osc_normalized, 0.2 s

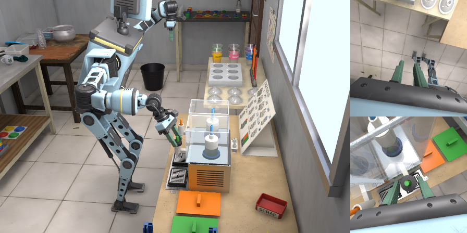R 478 -614 228, 48 -14 -86, -27 -96 0, 47. L 333 318 418, 0 0 -100, 0 -100 0, 25. Base. Camera 666 -1913 1109, -13 86 -50, 99 13 -3

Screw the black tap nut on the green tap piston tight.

[0.000, -0.008, -0.001, 0.003, 0.003, 0.434, 0.15, 0.000, 0.000, 0.000, 0.000, 0.000, 0.000, 0.54, 0.000, 0.000, 0.000]
